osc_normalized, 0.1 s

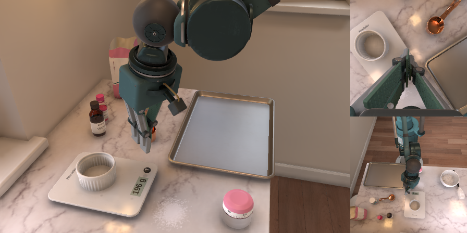R 554 670 106, 25 4 -97, 18 -98 0, 0. Camera -3 903 565, 72 -42 -55, -50 -86 -1

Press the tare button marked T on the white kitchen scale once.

[-0.030, -0.006, 0.091, 0.000, 0.000, 0.000, 0.51]
